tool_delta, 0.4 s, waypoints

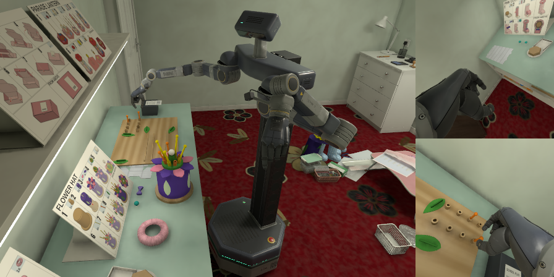R -461 778 1665, 1 100 -1, -100 1 -6, 13, tips 15 27 125, 15 67 126, 7 43 74, -10 40 66, -22 39 60. L 185 510 698, -1 100 0, 31 0 95, 26, tips 15 -18 125, 15 -75 126, 6 -44 74, -10 -40 66, -22 -39 60. Base. Camera 1730, 0 53 85, 100 0 0

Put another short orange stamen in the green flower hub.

R473510514498499496499t500501500i500500500m500500500r500500500l500500500 L500500500500500500501t500500500i500500500m500500499r500500500l500500500
